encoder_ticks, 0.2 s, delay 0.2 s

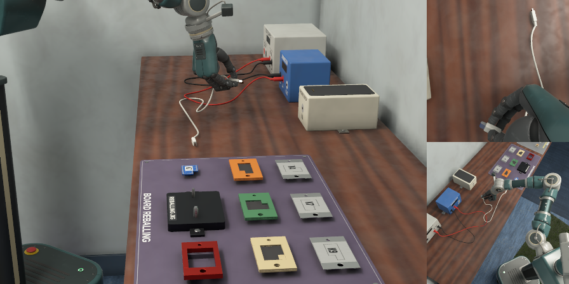R joints 68 139 -93 110 -87 50 -21, 155 -656 92, 75 -25 -61, -64 -7 -76, 3, tips 15 39 123, 23 58 125, 6 57 125, -10 42 56, -22 42 51. Torso joints 676. Base. Camera -1244 -1471 536, 79 49 -35, 53 -85 0
2827,3631,985,3295,1059,2617,1808,3,15,39,123,23,58,125,6,57,125,-10,42,56,-22,42,51,676,0,0,2048

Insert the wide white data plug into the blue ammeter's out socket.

3092,3574,869,3138,1286,2631,1376,0,16,51,119,22,53,123,6,51,122,-10,42,56,-21,41,51,677,0,0,2048
